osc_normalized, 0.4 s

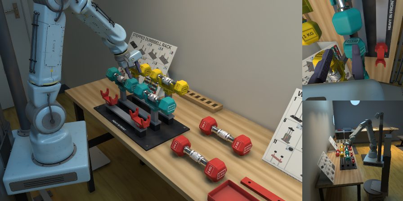R 406 220 241, 32 0 -95, -87 -38 -30, 41. Base. Camera 234 -951 745, 19 86 -47, 97 -23 -2

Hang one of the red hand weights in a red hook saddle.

[0.252, -0.621, -0.019, 0.022, 0.051, 0.013, -0.13, 0.000, 0.000, 0.000]
